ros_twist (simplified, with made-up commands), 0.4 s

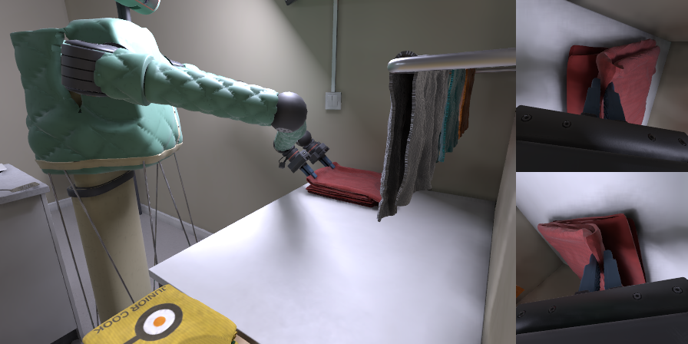R 700 288 875, 67 -26 -70, -52 51 -69, 8. L 801 443 874, 68 -26 -69, 51 -51 69, 7. Base. Camera 610 -988 1285, -12 95 -29, 99 11 -4

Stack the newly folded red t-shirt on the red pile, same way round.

right_twist: {linear: {x: -0.004, y: 0.005, z: -0.003}, angular: {x: 0.00, y: 0.00, z: 0.00}}
right_gripper: {position: 0.004}
left_twist: {linear: {x: -0.006, y: 0.005, z: -0.003}, angular: {x: 0.00, y: 0.00, z: 0.00}}
left_gripper: {position: 0.005}
cmd_vel: {linear: {x: 0.000, y: 0.000}, angular: {z: 0.000}}
